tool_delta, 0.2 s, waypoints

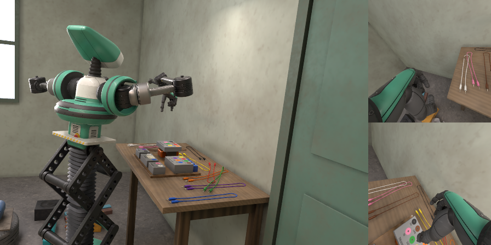R -86 233 1886, -1 100 1, 61 0 79, 55, tips 15 -3 124, 15 90 125, 6 44 75, -10 40 66, -22 39 60. L -509 267 2080, 28 95 -11, -36 0 -93, 10, tips 18 -29 106, 18 -64 108, 6 -43 74, -10 -40 66, -21 -39 60. Base. Camera 545, 2 16 99, 100 -9 0

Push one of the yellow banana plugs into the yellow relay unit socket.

R445578620492507529488t498508498i500499499m500500500r501500500l501500500 L500499500500500500499t500500500i500500500m500500500r500500499l500500499 B500500501
